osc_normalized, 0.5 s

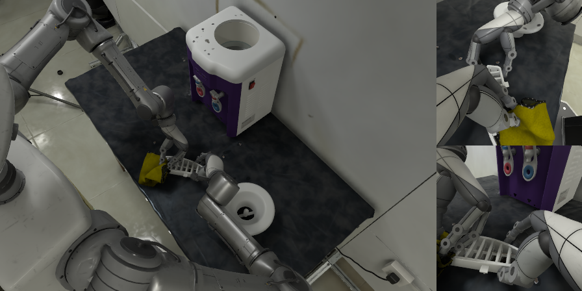R 481 -27 28, -21 53 -82, 93 36 0, 40, tips 14 21 134, 25 79 136, 6 76 135, -11 72 131. L 418 53 61, -67 0 -74, -45 80 40, 6, tips 15 -32 136, 26 -53 135, 4 -55 137, -11 -51 131. Base. Camera 100 -424 1088, 41 32 -85, 64 -77 1

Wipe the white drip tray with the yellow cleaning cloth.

[0.000, 0.000, 0.000, 0.000, 0.000, 0.000, 0.51, 0.000, 0.000, 0.000, 0.000, 0.000, 0.000, 0.000, 0.000, 0.000, 0.000, 0.000, 0.000, -0.063, 0.102, -0.007, -0.004, 0.002, -0.016, 1.00, 0.000, 0.000, 0.000, 0.000, 0.000, 0.000, 0.000, 0.000, 0.000, 0.000, 0.000, 0.000, 0.000, 0.000, 0.000]
